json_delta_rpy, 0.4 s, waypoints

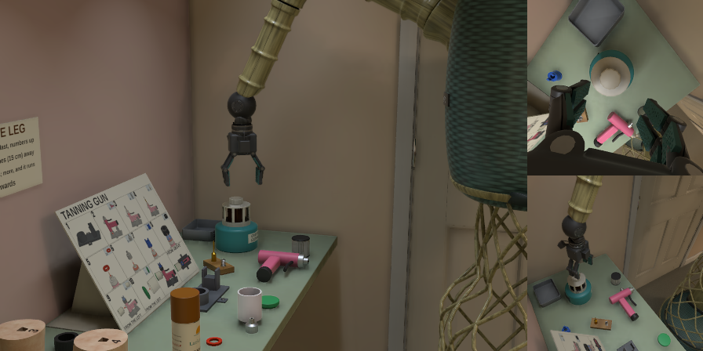R 712 -487 219, -1 0 -100, -96 -28 1, 86. Camera 471 1517 658, 9 -97 -21, -100 -9 0

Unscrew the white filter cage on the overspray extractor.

{"arm": {"position": {"x": 24.6, "y": -3.9, "z": -9.3}, "rotation": {"roll": -0.1, "pitch": -0.6, "yaw": -20.1}, "grip": 0.73}}
